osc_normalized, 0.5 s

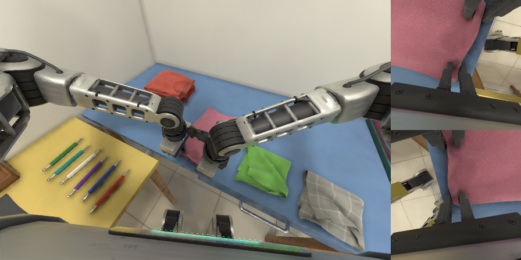R 298 -8 795, 12 18 -98, 93 -37 4, 16. L 344 80 794, 4 -3 -100, -92 38 -5, 15. Base. Head 5 52. Camera 114 7 1226, 61 5 -79, 9 -100 0

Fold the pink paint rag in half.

[0.043, -0.015, 0.002, 0.010, -0.004, -0.005, 0.90, 0.046, -0.020, 0.003, -0.001, -0.001, -0.003, 0.87, 0.000, 0.000, 0.000, 0.000, 0.000]
